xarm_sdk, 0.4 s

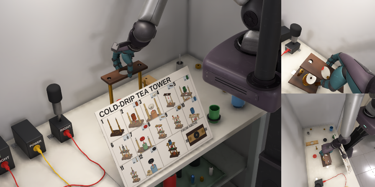R 514 151 269, 0 0 -100, 99 -11 0, 51, tips 15 12 124, 23 79 125, 7 79 125, -10 43 56, -22 42 51. Base. Camera -546 1045 1170, 60 -55 -59, -70 -71 -5
arm.set_servo_cartesian([514.1, 150.8, 269.2, 179.7, -0.2, 83.5])
arm.set_gripper_position(456)
arm.move_thumb(15.2, 12.4, 124.3)
arm.move_index(23.3, 78.8, 125.2)
arm.move_middle(7.0, 78.9, 125.2)
arm.move_ring(-10.1, 43.1, 56.0)
arm.move_little(-21.9, 41.8, 50.7)
base.move(0.0, 0.0, 0.0)

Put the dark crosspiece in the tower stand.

arm.set_servo_cartesian([513.9, 151.0, 256.6, 179.7, -0.2, 83.5])
arm.set_gripper_position(326)
arm.move_thumb(19.6, 56.5, 111.2)
arm.move_index(21.3, 55.3, 120.1)
arm.move_middle(5.4, 57.3, 118.9)
arm.move_ring(-10.5, 42.6, 55.9)
arm.move_little(-21.2, 40.9, 51.1)
base.move(0.0, -0.1, 0.0)
